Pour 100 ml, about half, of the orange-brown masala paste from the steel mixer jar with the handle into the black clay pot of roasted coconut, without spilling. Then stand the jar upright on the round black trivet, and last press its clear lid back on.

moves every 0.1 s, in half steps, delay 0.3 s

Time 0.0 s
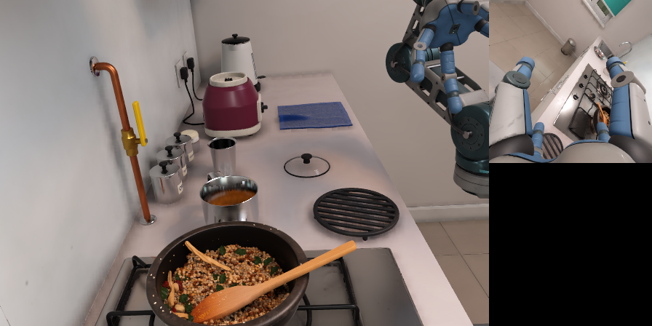C527 R588542416503551414400502497160t500407658i593500658m500593658r407500658e595560502

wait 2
R497496497501506502500
R489490495503514503500
R483484492505520505500
R476480488504528507500
R469476483506536510500e561460502
R462472479506542510500e568450498
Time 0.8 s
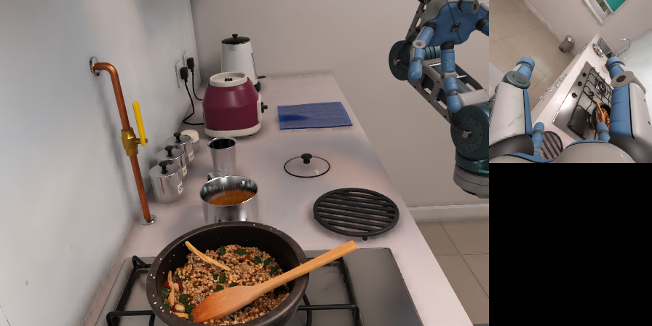C527 R587541415497553415400500504160t500407658i593500658m500593658r407500658e599556502

R455468475506546510500
R445470471506548510500
R434474464504550509500
R420482463502550509500e575438442
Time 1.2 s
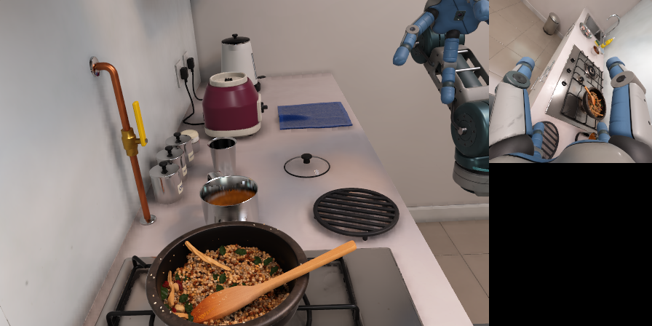C527 R579536411470556423405493532160t500407658i593500658m500593658r407500658e615545500

R408496462501550506500e566442429
R398512464498548501500e546444418
R386530469495544497500e529446412
R376550485492542492500e509454410
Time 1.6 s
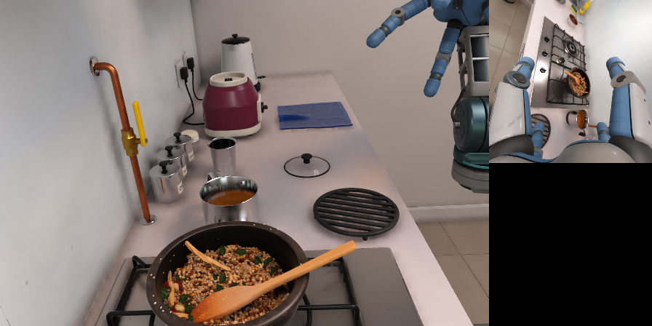C527 R562531404441557443424486564160t500407658i593500658m500593658r407500658e631530487

R371568499486540489500e487462415
R371584515481538485500e469470423
R377598533478536480500e453478436
R388606550472536477500e442486451
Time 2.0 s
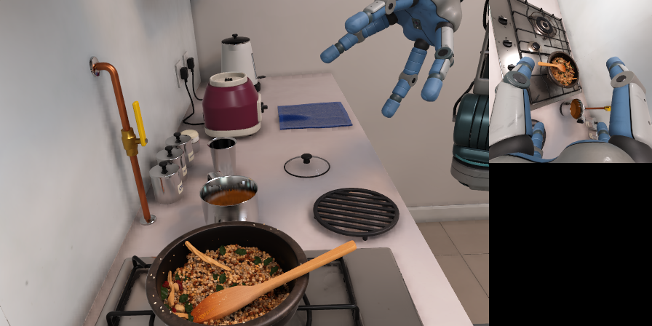C527 R537539399428559464449491586160t500407658i593500658m500593658r407500658e632520467

R400608561468534478500e434494466
R416604569466534478500e432500482
R434596571466532478500e435506495
R447586568468528480500e441508505
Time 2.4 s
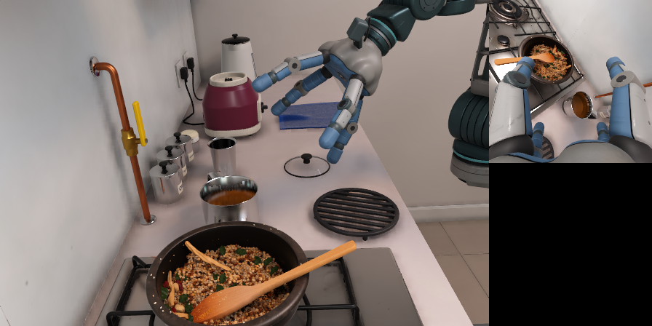C527 R511561407430566473475513596160t500407658i593500658m500593658r407500658e620516455

R461574561471526485500e448510510
R473560553474522488500e460510513
R482544541480518489500
R490528526487512493500
